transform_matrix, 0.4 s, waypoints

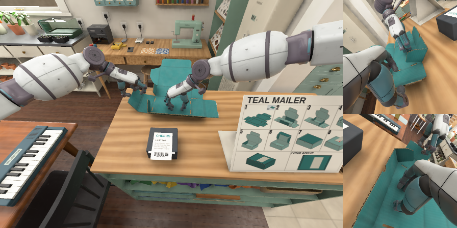R 693 -13 25, 0 -5 -100, 15 99 -5, 37, tips 22 29 153, 29 87 155, 5 87 154. L 743 217 65, 2 -15 -99, -14 98 -15, 28, tips 24 -24 133, 24 -93 135, 8 -54 93. Base. Head 2 49. Camera 206 2 521, 66 2 -75, 3 -100 0
right matrix: -0.988 0.154 -0.003 0.693 0.154 0.987 -0.047 -0.013 -0.004 -0.047 -0.999 0.025; gripper: 0.037; thumb: 0.022 0.029 0.153; index: 0.029 0.087 0.155; middle: 0.005 0.087 0.154
left matrix: -0.991 -0.136 0.017 0.743 -0.137 0.980 -0.145 0.217 0.003 -0.146 -0.989 0.065; gripper: 0.028; thumb: 0.024 -0.024 0.133; index: 0.024 -0.093 0.135; middle: 0.008 -0.054 0.093
base: 0.000 0.000 0.000
head: 0.031 0.850

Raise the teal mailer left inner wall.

right matrix: -0.988 0.153 -0.006 0.692 0.153 0.984 -0.091 -0.016 -0.008 -0.091 -0.996 0.001; gripper: 0.048; index: 0.031 0.107 0.157; middle: 0.006 0.087 0.155
left matrix: -0.991 -0.136 0.015 0.745 -0.137 0.981 -0.139 0.196 0.004 -0.139 -0.990 0.073; thumb: 0.025 -0.024 0.134
head: 0.033 0.849
